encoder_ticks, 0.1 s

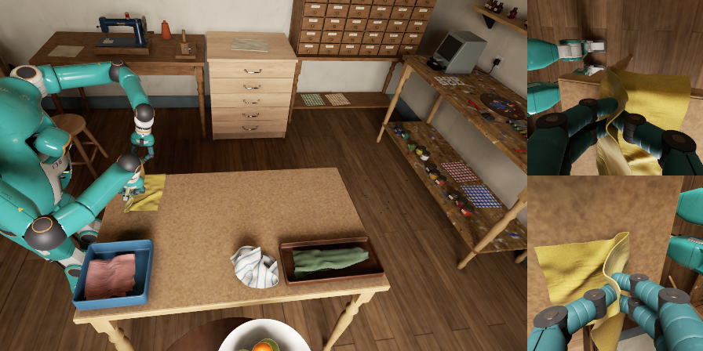R joints 67 53 -57 104 -83 83 63, 393 -102 88, -22 33 -92, -97 0 23, 0, tips 0 -5 143, 12 4 145, -12 1 145. L joints 85 48 -77 99 -79 83 68, 401 91 87, -23 -9 -97, 97 0 -23, 0, tips 0 4 142, 12 -5 144, -12 -5 145. Torso joints 483. Base. Camera 731 -975 1000, 14 71 -69, 99 -13 7
2810,2648,1398,3232,1109,2987,2765,0,0,-5,143,12,4,145,-12,1,145,3012,2590,1176,3172,1144,2988,2817,0,0,4,142,12,-5,144,-12,-5,145,483,0,0,2048

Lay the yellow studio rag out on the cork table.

2826,2604,1384,3132,1142,3025,2726,0,0,9,135,12,-9,139,-12,-9,139,3004,2551,1174,3063,1183,3023,2745,0,0,-9,135,12,4,140,-12,6,139,483,0,0,2048
